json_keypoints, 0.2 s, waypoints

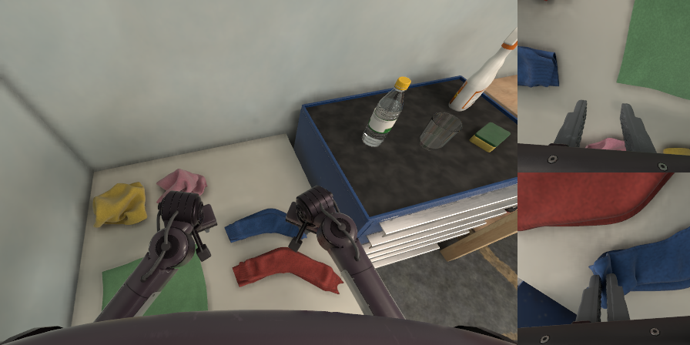R 407 -137 844, 12 -6 -99, 43 90 0, 6. L 381 168 892, 16 8 -98, -41 91 0, 38. Base. Head 0 54. Camera 126 0 1531, 58 0 -81, 0 -100 0
{"right": {"points": [392.3, -129.8, 963.0, 401.5, -148.7, 844.2, 412.7, -125.1, 844.2]}, "left": {"points": [361.0, 158.8, 1009.8, 368.9, 194.2, 891.8, 392.2, 141.6, 891.6]}, "base": [0.0, 0.0, 0.000], "head": [-0.001, 0.950]}

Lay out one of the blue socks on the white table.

{"right": {"points": [399.1, -119.2, 974.5, 408.9, -137.5, 855.6, 419.1, -114.1, 855.6]}, "left": {"points": [361.1, 158.8, 1009.6, 368.9, 194.2, 891.6, 392.2, 141.6, 891.4]}, "base": [0.0, -0.2, -0.001]}
